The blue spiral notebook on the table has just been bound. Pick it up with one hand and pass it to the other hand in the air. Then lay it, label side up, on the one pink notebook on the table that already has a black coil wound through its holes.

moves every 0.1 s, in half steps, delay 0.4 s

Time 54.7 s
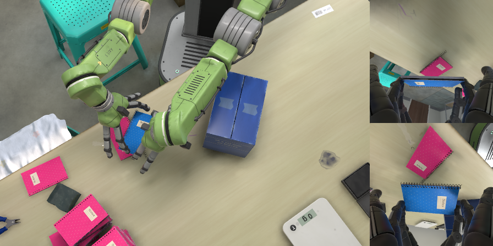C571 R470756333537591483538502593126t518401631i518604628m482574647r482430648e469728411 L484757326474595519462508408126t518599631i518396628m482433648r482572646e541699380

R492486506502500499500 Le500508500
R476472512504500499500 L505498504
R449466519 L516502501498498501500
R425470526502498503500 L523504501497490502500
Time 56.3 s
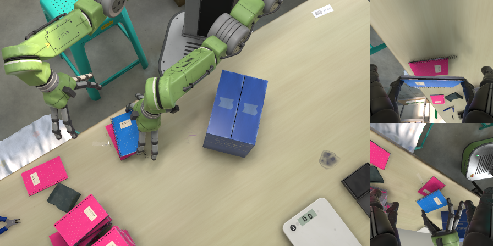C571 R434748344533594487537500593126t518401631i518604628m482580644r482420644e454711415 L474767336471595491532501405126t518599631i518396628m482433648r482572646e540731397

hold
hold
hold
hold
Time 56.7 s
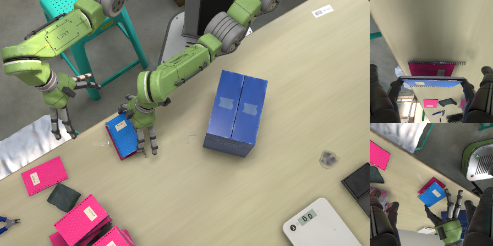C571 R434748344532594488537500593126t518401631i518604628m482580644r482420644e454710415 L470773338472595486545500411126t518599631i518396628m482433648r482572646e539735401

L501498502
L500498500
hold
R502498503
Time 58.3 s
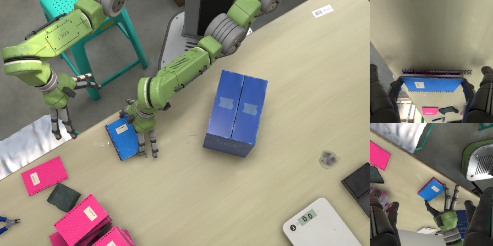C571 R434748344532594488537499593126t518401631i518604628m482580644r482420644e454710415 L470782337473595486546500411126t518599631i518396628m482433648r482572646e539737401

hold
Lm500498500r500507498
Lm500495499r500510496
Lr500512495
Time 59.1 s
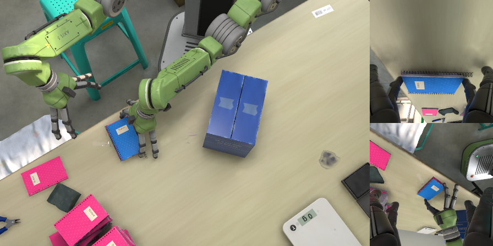C571 R434748344532594488537499593126t518401631i518604628m482580644r482420644e454710415 L471783337473595486546500411126t518599631i518396628m482429647r482580643e540738402

Lm500494498
L501498502
Lr500499501
hold
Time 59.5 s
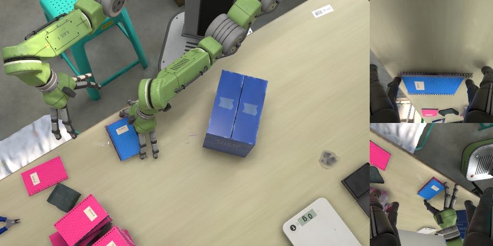C571 R434748344532594488537499593126t518401631i518604628m482580644r482420644e454710415 L471783337473595486546500411126t518599631i518396628m482425646r482582642e540738402

hold
L504480502
L507460507
L517434517
L531420530
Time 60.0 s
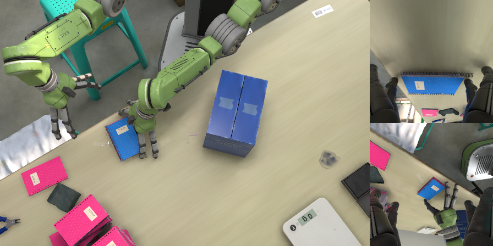C571 R434748344532594488537499593126t518401631i518604628m482580644r482420644e454710415 L470783337473595486546500411126t518599631i518396628m482420644r482581644e540738402

L540414540e515506511
L546422544501502502500
L538440537
L526458523502500499500
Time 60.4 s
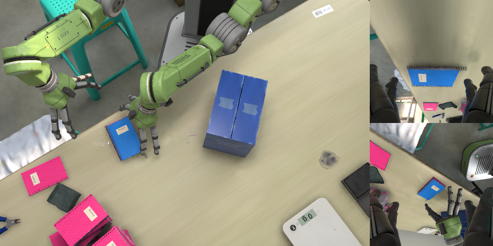C571 R434748344532594488537499593126t518401631i518604628m482580644r482420644e454710415 L473774339472595486546500411126t518599631i518396628m482420644r482580644e540737402

L514478512
hold
hold
hold
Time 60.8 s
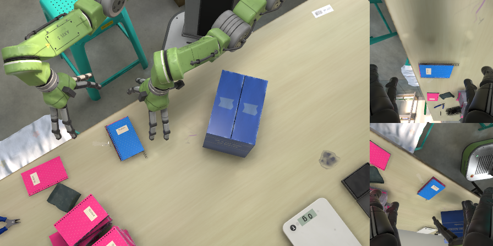C571 R434748344532594488537499593126t518401631i518604628m482580644r482420644e454710415 L480759347471595485545500411126t518599631i518396628m482420644r482580644e544739405

hold
hold
hold
hold
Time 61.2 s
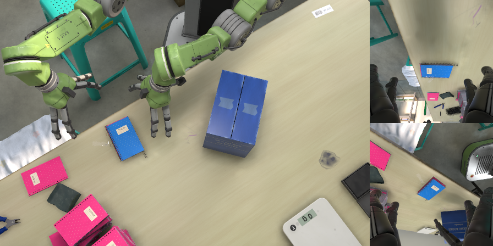C571 R434748344532594488537499593126t518401631i518604628m482580644r482420644e454710415 L481758348472595486545500411126t518599631i518396628m482420644r482580644e544738406

hold
hold
hold
hold
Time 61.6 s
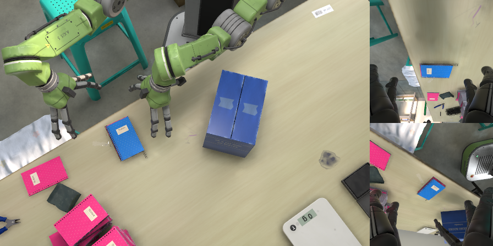C571 R434748344532594488537499593126t518401631i518604628m482580644r482420644e454710415 L481758348472595486545500411126t518599631i518396628m482420644r482580644e544738406

hold
hold
hold
hold
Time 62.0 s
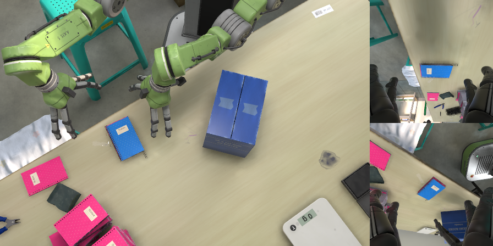C571 R434748344532594488537499593126t518401631i518604628m482580644r482420644e454710415 L481758348472595486545500411126t518599631i518396628m482420644r482580644e544738406

done
